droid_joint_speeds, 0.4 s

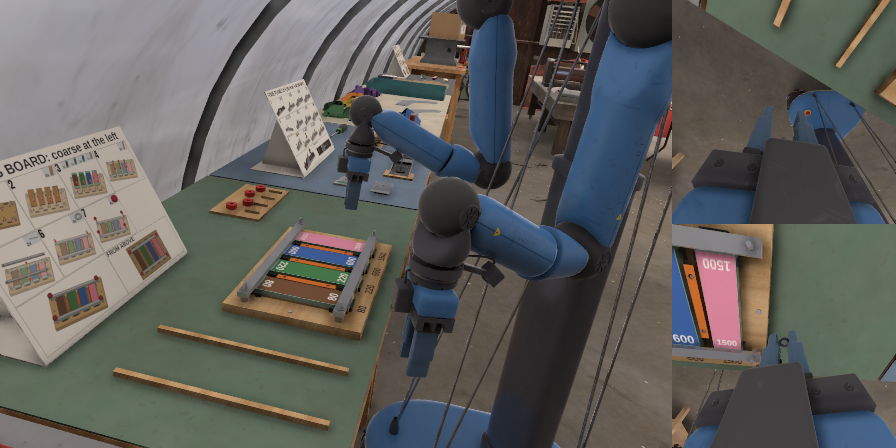R joints 21 -19 134 -1 -112 -8, 295 -299 96, 4 -3 -100, -23 -97 2, 15. L joints 14 -3 120 0 -113 -27, 401 297 94, 6 2 -100, -21 -98 -3, 32. Torso joints 709. Base. Camera 713 822 530, -30 -87 -38, -95 29 9

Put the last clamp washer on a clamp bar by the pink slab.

[-0.77, -0.29, 0.14, 0.01, 0.07, 0.62, 1.00, 0.00, 0.00, 0.00, 0.00, 0.00, 0.00, 0.66, 0.000, 0.000, 0.000, 0.000]
